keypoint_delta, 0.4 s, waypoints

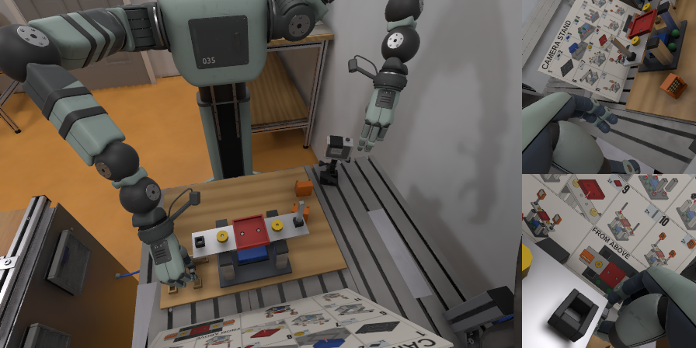R -149 557 207, 25 97 5, 20 0 -98, 0, tips 14 29 104, 17 45 105, 6 37 60, -9 34 53. L 243 410 468, 1 100 0, 33 0 94, 44, tips 13 -11 104, 20 -68 105, 5 -68 105, -8 -34 55. Base. Camera 635, 0 75 66, 100 0 0

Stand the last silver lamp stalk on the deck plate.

R500498500499500505501500496t502519493i500481491m500500495r500500498 L500500500501500505498499497t500500500i500500500m500500500r500500500 B500500500
